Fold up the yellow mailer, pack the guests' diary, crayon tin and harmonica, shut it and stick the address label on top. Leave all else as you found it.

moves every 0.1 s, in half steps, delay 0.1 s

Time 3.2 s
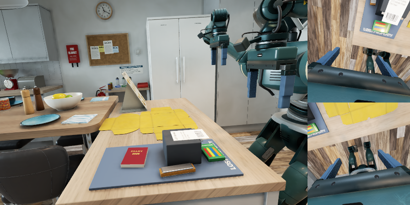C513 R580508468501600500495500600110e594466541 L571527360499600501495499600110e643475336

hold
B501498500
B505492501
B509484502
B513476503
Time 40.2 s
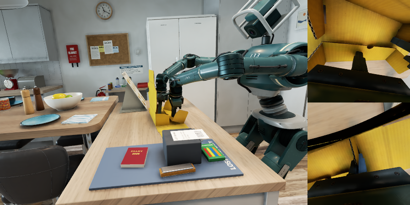C513 R506580518488599499496500600003e563501568 L523575487490594531488468594000e568506409

L512474500492484543500e511426496
L510462501493482545500
L526462501492482539500
L546468500492478527500
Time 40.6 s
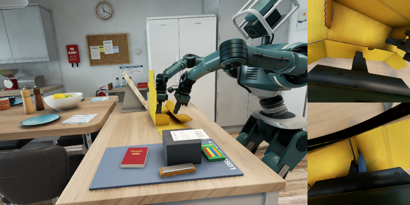C513 R506580518488599499496500600003e563502568 L526570487462590524487470594000e570494408

L553484488490468503500
L551498476489456481540e502478531
L546510467489448467540e500486528
L544512468491446468540
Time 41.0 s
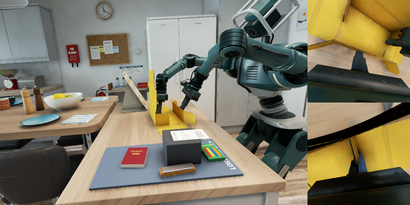C513 R506580518488599499496500600003e563502568 L537565484456590504463477590008e571486414

L541516468500446472540
L539520467509444479540
L536520466511440482540
L533518470512440484500e502508476
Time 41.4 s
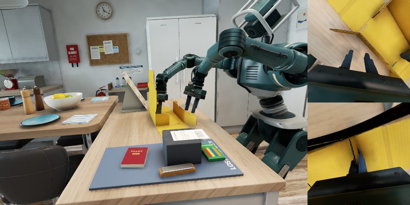C513 R506580518488599499496500600003e563501568 L546568478472596493431485571039e570488413

L530518472512442484500e504506475
L527518471512440484500
L526518472512442484500
L522516474512444484500
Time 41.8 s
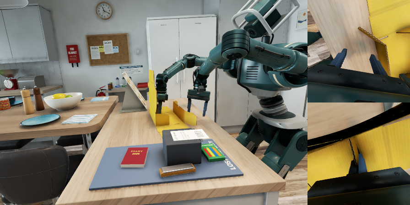C513 R506580518488599499496500600003e563501568 L553571472486599493407489534070e571489407

L517512481509454488500e509500475
L514512488506466490500e519428517
L509510488504472491500e526392547
L505506484505472493500e530402550
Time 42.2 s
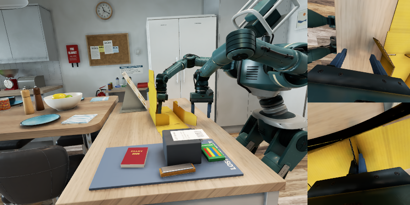C513 R506580518488599499496500600003e563501568 L558574467497600497400497498070e575480407

L502506487504480495500e520446528
Le509478511
hold
hold
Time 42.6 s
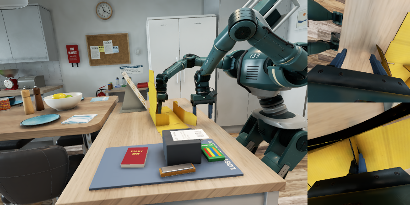C513 R506580518488599499496500600003e563501568 L559574465499600499401499486070e578473411

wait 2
L494504501
hold
L496504500
hold
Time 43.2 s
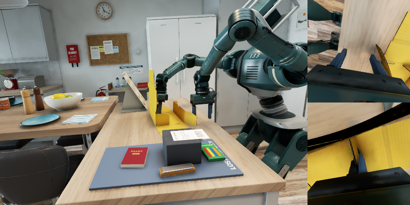C513 R506580518488599499496500600003e563501568 L558574466499600499401499487070e577473411

hold
L493502495
L480500472501498497500
L464496449501496497500
L441492448
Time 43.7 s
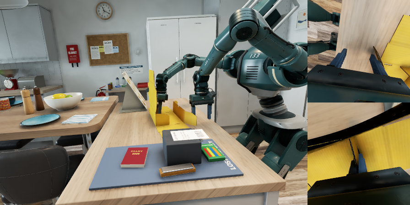C513 R506580518488599499496500600003e563501568 L555574460500600500401500485070e578474406

L420490464
L411490493e487520510
L413492521
L424494552
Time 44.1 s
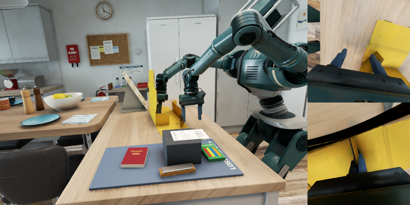C513 R506580518489599497496503600003e563502569 L539571456501600499401501484069e576478406

R505534497 L438498581
L467504605504504503500
L497508609503506501460
L506504563500504500460
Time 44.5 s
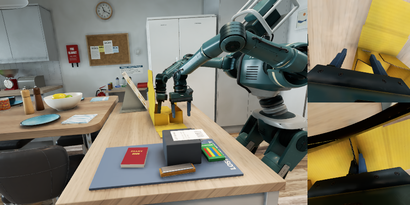C513 R506580519488599499496500600003e563502568 L532570473500600499401500484069e571483420

L503502526500502500460
L498502505502502499460
L499504503502500499460
L497502502500500500460
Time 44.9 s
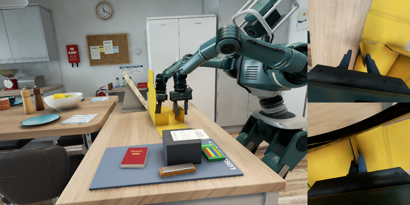C513 R506580519488599499495500600003e563502568 L533570477500600500401500485037e571483422

hold
hold
L498502501
hold
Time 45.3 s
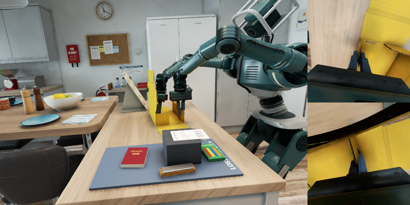C513 R506580518488599499494500600003e563502568 L533570477499600499401499484009e571483422

hold
R512532514e501504506 L504502519e500498516
R518530531e507502521 L509502536e500498528
R520528548e513502532 L511502551e498502538
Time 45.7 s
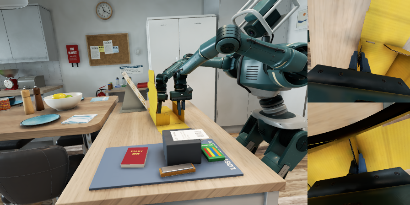C513 R506580519488599499494501600003e563501569 L533570478500600499401500483009e571483423

R519526554 L511502556
R518524552 L509504557
R516522548 L509502552
R517520550 L510502554
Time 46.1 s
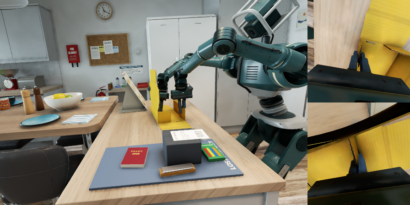C513 R510580530489599499494501600003e568500578 L536570488500600498401500483009e571484432

R515520547 L509502552
R511520533 L505502538
hold
R504518503502500499500
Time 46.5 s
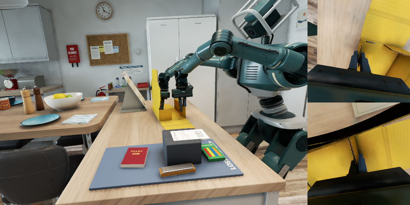C513 R511580536489599499494500600003e571500583 L538570495500600498401500483009e571485437

hold
L498502501500500500500
hold
hold
hold
L498502501500500500500
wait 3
L498502501500500500521
hold
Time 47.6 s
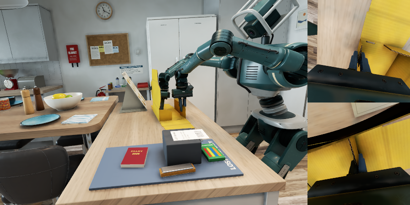C513 R511580536489599499494500600003e571500583 L538570495500600498402500482009e571485437

hold
hold
hold
L497474499502504499500
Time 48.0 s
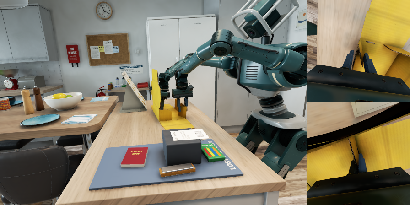C513 R511580536489599499494500600003e571500583 L538570495500600498402500482030e571485437

L494432497502506499500
L490418474507514505500
L489440440516528512470
L487474411523540517500e521472366
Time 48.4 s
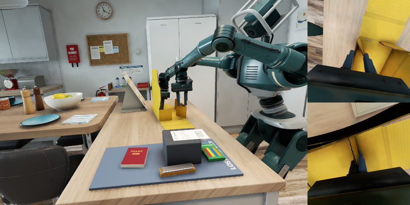C513 R511580536489599499494501600003e571500583 L537558491497600502401498490028e573478426

L487492399528548521500e528494349
L487504399531552522500e534518343
L487512404531552522500
L487518411528552521500
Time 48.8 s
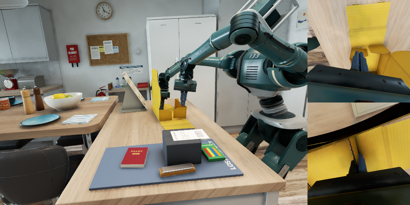C513 R511580536489599499494501600003e571500583 L534556471486596525404481522000e580480394

L485518412526552522500
L483518413526552522500
L483518413529552523500
R504520500496498497500 L483526420525548520500
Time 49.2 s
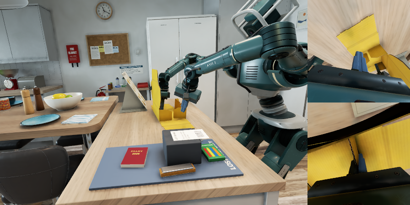C513 R511580536489599499494501600003e571500583 L531560452485586548423459549000e591498371

R504522500491498496500 L482536432521542518500
R504524500484498495500 L482556452516530512500
R504524500478500494500 L482574471e495544503
R504526500483500494500 L484566500
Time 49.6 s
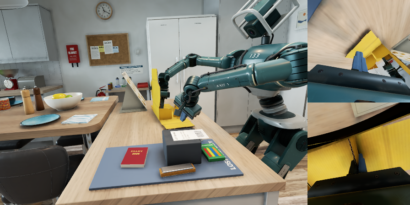C513 R511580536490599492494508600003e572502586 L528569439490577563442444559000e595511366

R504526500491500496500 L488532527
L489508545
L489498550
L490486547
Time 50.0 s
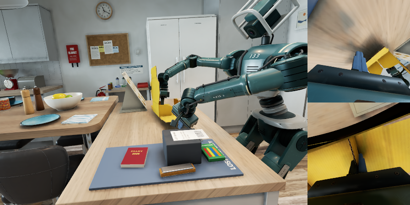C513 R511580536491599487494513599003e573503587 L526575445490577563443444559000e590512370

L492470539
R504528500501498497500 L491454546501502502500
R504526500503498498500 L490446552497502502540e480462522
R504526500506498499500 L487444551491504505540e475448533
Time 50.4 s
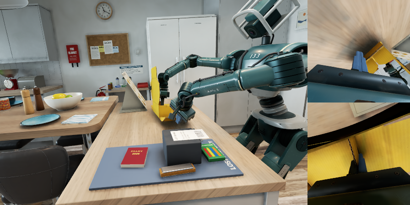C513 R511580536490599489494510599003e573502586 L525569450489577563443443559000e588509372

R504526500508498498500 L484446548483504510540e473446538
R503526498509498500500 L481458547472508516540e470442549
R504524500509498500500 L478468538463512523535e471434558
R504524500508498498500 L475476533456514527500e472430569
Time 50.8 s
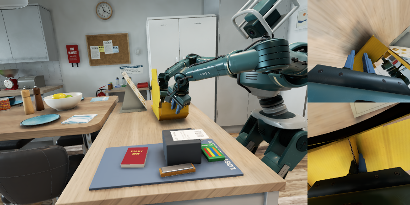C513 R511580536489599497494502600003e571500583 L522557461485585551451449570034e581495383

L474478531456514527500e477434573
L473482534454514528500e479438581
L472486532454514528500e481444589
L473490534456514527500e486452593
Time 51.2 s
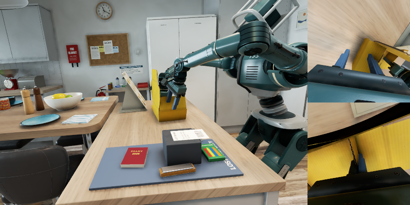C513 R511580536489599499494500600003e571500583 L517553468471593524468467589055e576482400

L471494535456514527500
L473502538457514526500
L472512541464512522500
L479528540474508515500
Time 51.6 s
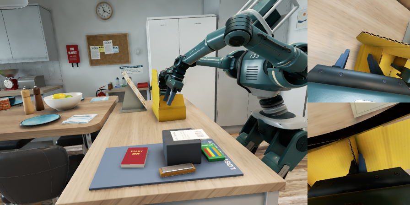C513 R511580536489599499494500600003e571500583 L512551475455589499481492598055e574477419

L486546536486504508500
R503520498 L490558524
R502516499502498495500 L495566512e486530524
R501510497 L498570501e484538509
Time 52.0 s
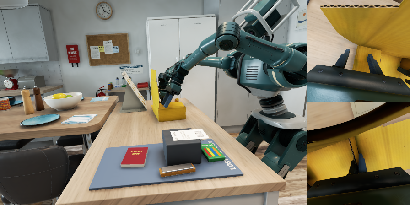C513 R511580536489599499494500600003e571500583 L510560481450586492484500599055e571482428

R499504498502498492500 L502570495499500498480e483548494
R499502498 L502566492
L501554490502500499460
L502532495502500499460
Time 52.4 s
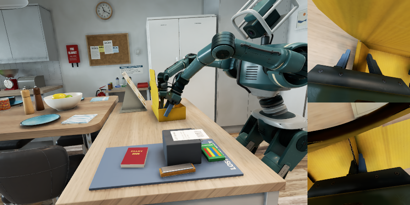C513 R511580536492600499494500600003e570500582 L510573480450586492484500599041e568490428

L502512495499500498463
L501506490
L501504493
L501504502
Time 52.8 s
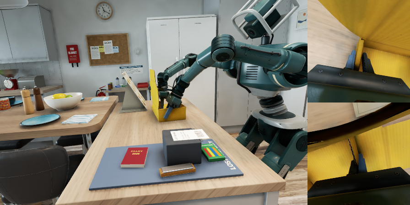C513 R511580536492600499494500600003e570500582 L510574479450586492484499599009e568490427

L499502503
L499500503
R500504500
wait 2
L502508503500500500508
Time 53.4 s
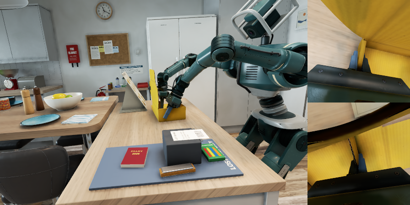C513 R511580536492600499494500600003e570500582 L510574479450586492484500599009e568490427

L502518503
L502526503
L502534503501500497500e493528499
L502536503e493532495
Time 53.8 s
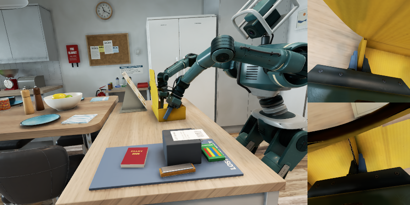C513 R511580536492600499494500600003e570500581 L510576480450586492484500599009e568492427

L501540502e492536498
L501542502500500500508
L501548502
L501548502
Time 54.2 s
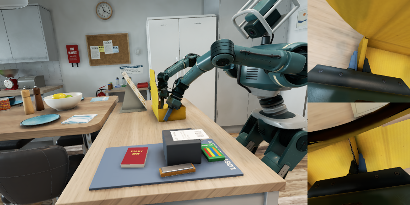C513 R511580536492600499494500600003e570500581 L510577480452587492484500599010e567495426

L498546501
hold
hold
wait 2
L498532501498500505490
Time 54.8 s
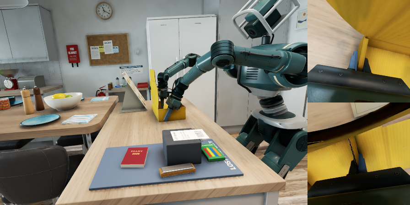C513 R511580536492600499494500600003e570500581 L510578480453588492484500599010e567496426

R499506498500500500528 L498524501
L498522501
hold
R497502502
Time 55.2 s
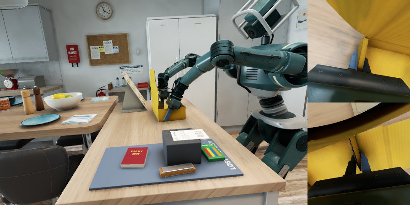C513 R511580536492600499494500600025e570500582 L510578480453588492484500599009e567495426

hold
hold
R498494501
R503456501
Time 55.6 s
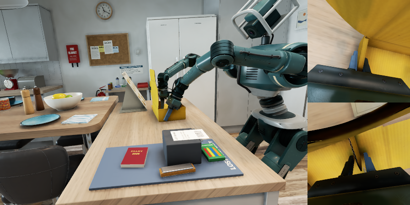C513 R511580536492600499494500600031e570500582 L510578480453588492484500599009e567495426

R507414501e516458512
R515402503499508498500e522450515
R526416506500518496500
R545450514498538492500
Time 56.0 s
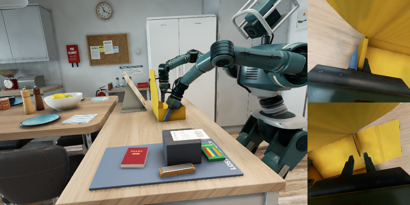C513 R515562537493600500500500600031e574492585 L510578480453588492484500599009e567495426

R556480519497554490540
R566498523497564490500
R568502524497566490500e537490537
R575506527498566492500e545494543
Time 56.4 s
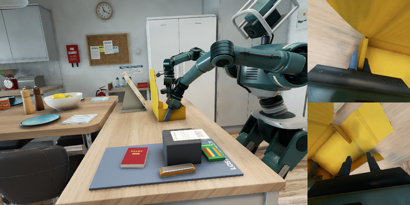C513 R528559541498600500541501591054e582489593 L510578480453588492484500599009e567495426

R581508530498566497500e555498549
R584510531499566498500e560510554
R582510527499566498500e561528555
R574520525499566498500
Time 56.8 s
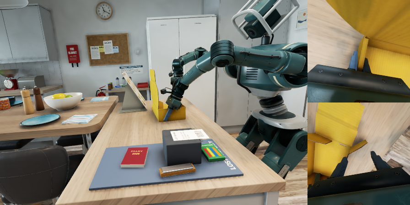C513 R546560547499600500578501562071e594491604 L510578480453588492484500599009e567495426

R563536518499566498500
R537572504499564498500e511540515
R512600498499558498500
R477574520499538498500
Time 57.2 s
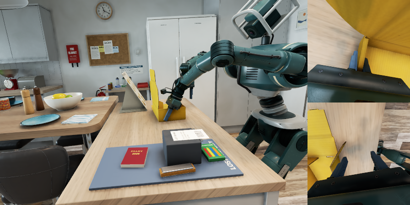C513 R555573549500600500598500522071e597499608 L510578480453588492484500599009e567495426

R447524544
R421492540
R412488515
R410488482
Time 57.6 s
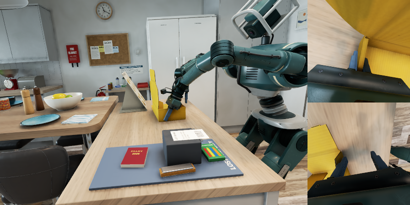C513 R544575555500600499599500515070e596501607 L510578480453588492484500599009e567495426

R423488456e432482444
R444492433e433484439
R469496416e445486444
R500500410
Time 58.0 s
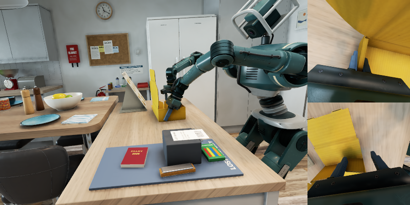C513 R530573543501600500599500515070e580497594 L510578480453588492484500599009e567495426

R523500418500500500460
R522502449500500500460
R509502479500500500460
R502502495500500500460
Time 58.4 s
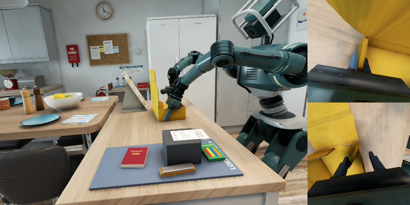C513 R533573531500600500599500515051e576496589 L510578480453588492484500599009e567495426

R499502498500500500460
R499502498500500500460
R499502498499500498467
hold
